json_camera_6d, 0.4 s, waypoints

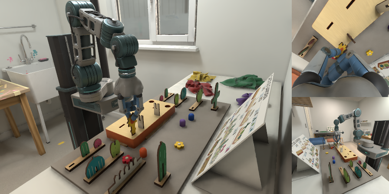R -56 71 698, 5 92 40, 82 19 -55, 2, tips 0 -10 158, -23 0 96, 0 10 158, 16 0 126. Base. Camera 477, -6 -92 -39
{"arm": {"position": [-0.056, 0.071, 0.698], "rotation": [0.575, -0.355, 0.737, 0.816, 0.190, -0.546], "gripper": 0.002, "thumb": [0.000, -0.010, 0.158], "index": [-0.023, 0.000, 0.096], "middle": [0.000, 0.010, 0.158], "ring": [0.016, 0.000, 0.126]}, "base": [0.000, 0.000, 0.000]}

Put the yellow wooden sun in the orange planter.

{"arm": {"position": [-0.056, 0.077, 0.702], "rotation": [0.575, -0.355, 0.737, 0.816, 0.190, -0.546], "gripper": 0.000, "thumb": [0.000, -0.005, 0.156], "index": [-0.023, 0.000, 0.099], "middle": [0.000, 0.002, 0.154], "ring": [0.020, 0.000, 0.121]}, "base": [0.000, 0.000, -0.001]}
